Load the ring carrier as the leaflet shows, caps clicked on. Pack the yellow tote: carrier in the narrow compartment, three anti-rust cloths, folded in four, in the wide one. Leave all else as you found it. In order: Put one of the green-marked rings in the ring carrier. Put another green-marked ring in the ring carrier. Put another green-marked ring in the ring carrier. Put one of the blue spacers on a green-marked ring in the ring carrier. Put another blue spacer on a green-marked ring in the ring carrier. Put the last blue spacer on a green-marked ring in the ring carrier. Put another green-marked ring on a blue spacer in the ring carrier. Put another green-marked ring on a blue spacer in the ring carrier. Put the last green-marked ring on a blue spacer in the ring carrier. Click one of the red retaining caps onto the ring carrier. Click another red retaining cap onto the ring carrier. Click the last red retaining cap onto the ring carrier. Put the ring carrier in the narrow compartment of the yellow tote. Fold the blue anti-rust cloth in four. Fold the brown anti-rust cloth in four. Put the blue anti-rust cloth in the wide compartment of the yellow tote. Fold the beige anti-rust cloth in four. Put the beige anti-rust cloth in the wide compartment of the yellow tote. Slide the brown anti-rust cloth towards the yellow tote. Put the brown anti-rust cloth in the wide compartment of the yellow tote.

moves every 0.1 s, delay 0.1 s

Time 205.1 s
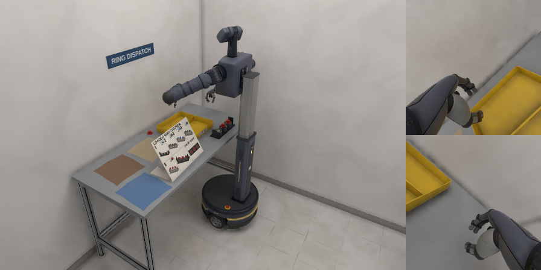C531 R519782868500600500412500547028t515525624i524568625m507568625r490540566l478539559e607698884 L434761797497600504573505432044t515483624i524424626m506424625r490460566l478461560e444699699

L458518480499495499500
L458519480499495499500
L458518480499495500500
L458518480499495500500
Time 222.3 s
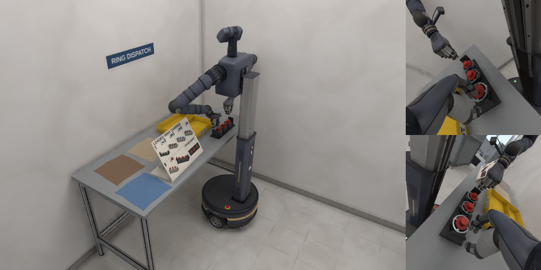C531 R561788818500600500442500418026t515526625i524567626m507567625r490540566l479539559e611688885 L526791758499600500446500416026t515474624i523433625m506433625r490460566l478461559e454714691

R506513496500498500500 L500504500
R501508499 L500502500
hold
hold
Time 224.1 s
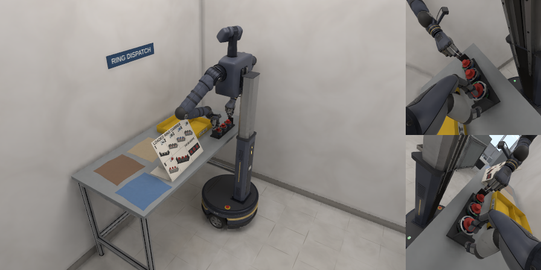C531 R563793817500600500445500416026t515526625i524567626m507567625r490540566l479539559e610691885 L526793758500600500446500416026t515474624i523433625m506433625r490460566l478461559e466719678

R500506500 L500506500t500498500i500501500m500501500r501500500l501500500
R500506500 L501506500t500502500i500499500m500499500r500500501
R500505500 L500505500r500500501l500500501
R500505500 L500505500
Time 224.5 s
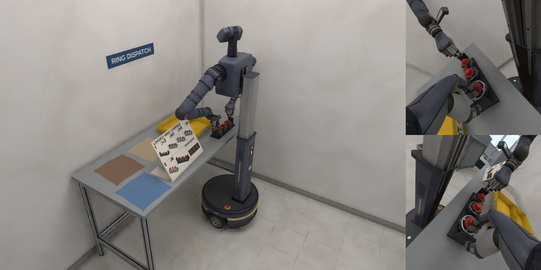C531 R563795817500600500445500416025t515527625i524567626m507567625r490540566l479539559e609692885 L526795758500600500446500416022t515471624i523434625m506434625r490460566l479461559e466720679

R500506500 L500506500
R500506500 L500506500
R500506500 L499506500
R500505500 L500505500
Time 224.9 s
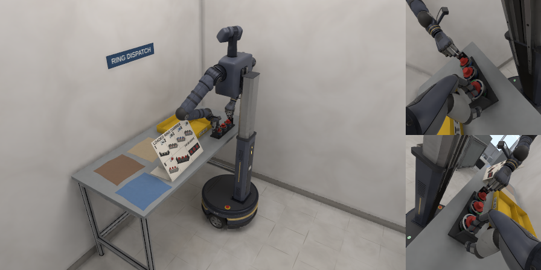C531 R563797817500600500445500416025t515527625i524567626m507567625r490540566l479539559e608694884 L526797758500600500446500416025t515473624i523433625m506433625r490460566l479461560e467721679

R500505500500500499500 L500505499
R500506501 L500506499500501500500
R500506501 L500506500
R500504500 L500504500
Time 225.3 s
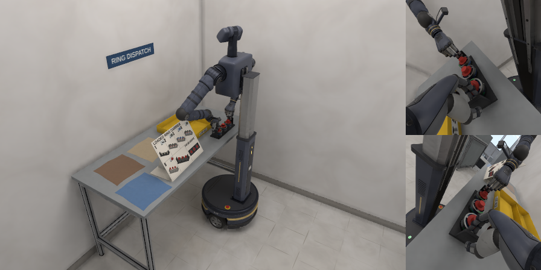C531 R563800817500600500445500416025t515527625i524567626m507567625r490540566l479539559e607696884 L526800758500600500445500416025t515473624i523433625m506434625r490460566l479461560e467721679

L500502500m500498501
hold
hold
Rt500506500i500494500m500495501 Lt500496500i500504500m501503501
Rm500495500
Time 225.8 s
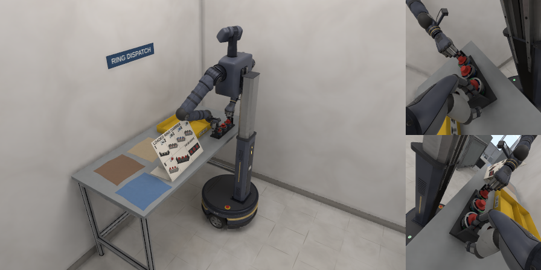C531 R563801817500600500445500416025t515527625i524567626m506567625r490540566l479539559e607696884 L526800758500600500445500416024t515473624i523433625m506435625r490460566l479461560e467721680

Rt500506500i500493500m500494500 Li500504500m500504500
Rt500505500i500493500m500494500 Lt500497500i500504500m500505500
Rt500505500i500493500m500495500 Li500504500m500505500
Rt500505499i500499499m500500499 Lt500497500i500504500m500505500
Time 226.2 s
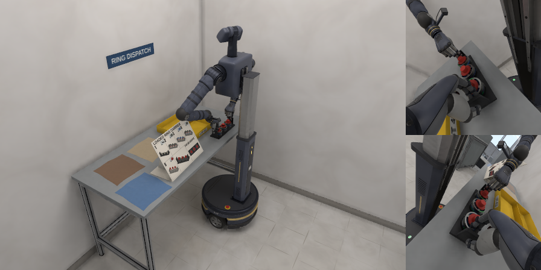C531 R563801817500600500445500416012t515534625i524560626m507561626r490540566l479539559e607697884 L526801758500600500445500416016t515469624i523438625m506439625r490460566l479461560e467722680

Rt500505500 Lt500497500i500504500m500501499
Rt500505498i499493498m500495498 Lt500497500i500505500m500500499
Rt502519492i497484495m499486495r500500498l500500498 Lt500497500i500499500
Rt504532483i495476491m498480491r500500497 Lt500497501i500499500
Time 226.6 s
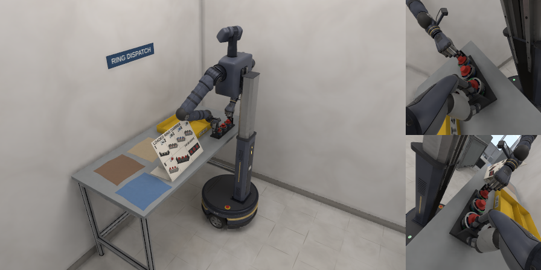C531 R563801817500600500445500416007t515538625i524560626m507560625r490540566l479539559e607697884 L526801758500600500445500416009t515466624i524442626m507441625r490460566l479461560e467722680

Rt505537478i494475488m498479488r500500497l501500497 Lt500496500
Ri494476489m500480489r500500497 Lt500496500
Rt505538478r500500497l501501498 Lt500496499i500503499m499502499
Rr500500497l500500498 Lt502481493i498511496m499510496r500500498l500500498
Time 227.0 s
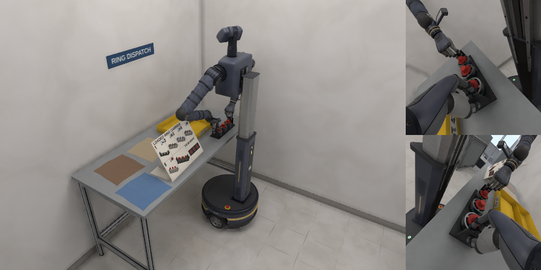C531 R563801816500600500445500416003t516538624i525557626m506557625r490540563l479539556e607697884 L526801758500600500445500416008t515463625i524440626m507440625r490460566l479461560e467722680

Rr500500497l500500498 Lt504467483i497518492m499516491r500500497
Lt505461478i496521491m499519490r500500497l501500497
Rr500501497l500501498 Lr500500497
Lr500500497l501499498
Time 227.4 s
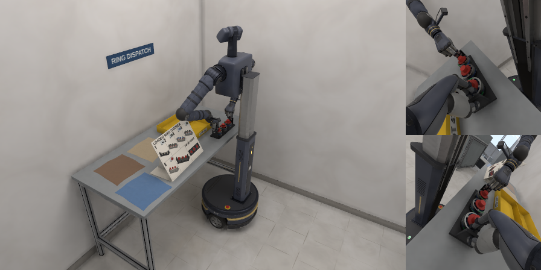C531 R563801816500600500445500416003t516539624i524557626m508557625r490540559l479540554e607697884 L526801758500600500445500416004t516461624i524442625m506442624r490460563l479461558e467722680

Li498521491r500500497l501500498
Rr500501499l500501498 Lr500500497l500500498
hold
R501499501 L499499502r500499497l500500498
R501497501r499501499 L498496502
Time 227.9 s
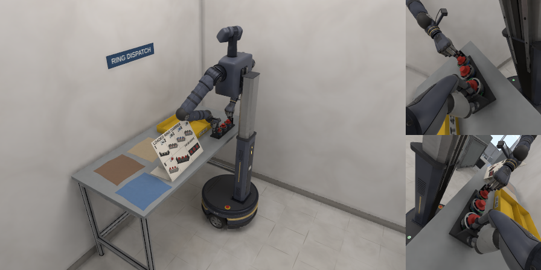C531 R563801816500600500445500416003t516539624i524557626m508557625r490542557l478541551e607697884 L526801757500600500445500417004t513461624i520442625m502442625r490460559l479460554e467722680

R501494501 L498494502l500499498
R501491500 L499491501
R501490500 L500489500i500521490m503519489r500499499l500499499
R501489499 L500489499
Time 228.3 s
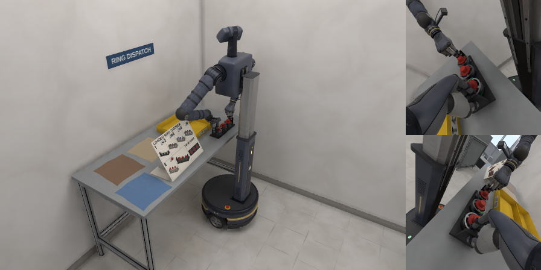C531 R563799817500600500445500416003t516539624i524557626m508557625r490542556l478541551e607696884 L526799758500600500445500417004t513460624i520442625m502442625r490459557l478460552e467721680

R500490499 L500490499
R500491500 L500491499t507463478r499499499l500499499
R500493500 L500492500
R500495500
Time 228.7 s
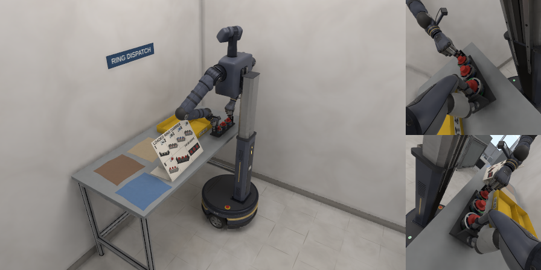C531 R563796817500600500445500416003t516539624i524557626m508557625r490542556l478541551e608694885 L526796758500600500445500417004t513460624i517442625m505442625r490458556l478459551e466720679

hold
Lt506463479i503522490r500499500
hold
R500495500 L500495499
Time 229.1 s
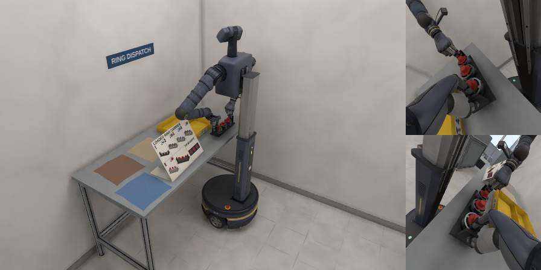C531 R563796817501600500445500416003t516539624i524557626m508557625r490542556l478541551e608693885 L526796758500600500445500417004t514460624i518442625m505442625r490457556l478458551e466720679

R500492500 L500491500
R499487500 L499486500
R498481500 L498481500t504464479i500521490
R497476502 L497476501
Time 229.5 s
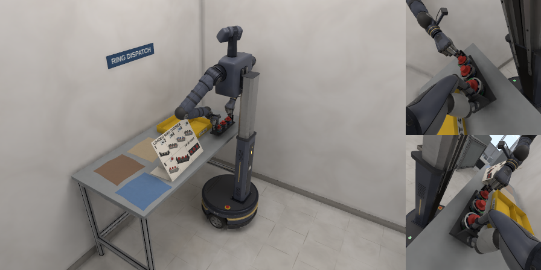C531 R563793817501600500445500416003t516539624i524557626m508557625r490542556l478541551e609692885 L526793758500600500445500416004t514460624i520442625m505442625r490457556l478458551e466719679

R495473503 L495472502i497520491
R490473506 L491473504t502462478i491516493m499518490
R483478510 L483478509500500500500
R475484513e496492504 L475484513t504464479i496520491
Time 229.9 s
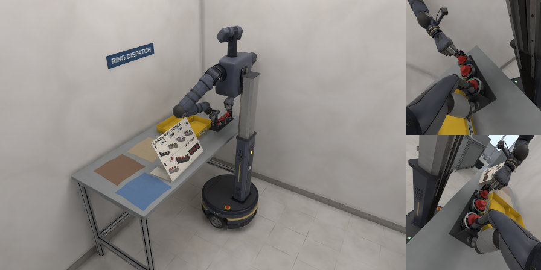C531 R560783819500600500445500416003t516539624i524557626m508557625r490542556l478541551e611685886 L523783760500600500445500416004t515460624i524442625m507442625r490457556l478458551e463716678

R469490516 L469490516
R466494518 L466494517
R464496519 L465496518
R464496519 L465496518
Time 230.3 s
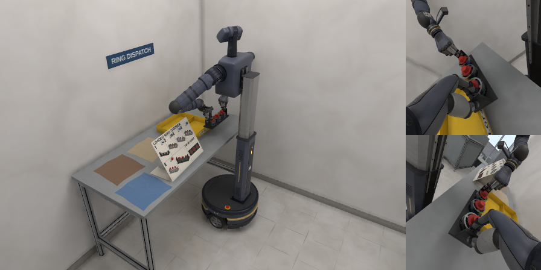C531 R547780826501600500445500416003t516539624i523557626m508557625r490542556l478541551e606683888 L509781767500600500446500416004t514460624i528442625m508442625r490457556l478458551e456710682

R465495519 L466496518
R465495519 L466496518
R465496519 L466496517500500500500
R465496519 L465496517t506463479m497519489
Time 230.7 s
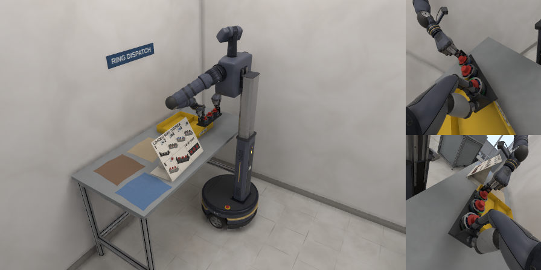C531 R532780833501600500445500416003t515539624i523557626m508557625r490542556l478541551e595684891 L495780775500600500446500416004t514460624i528442625m508442625r490457556l478458551e450704687

R465495518e476499503 L465496517
R464495517501499501500e475498503 L464496516
R463496514 L463496512t507463479i492521490
R461496509 L462496508
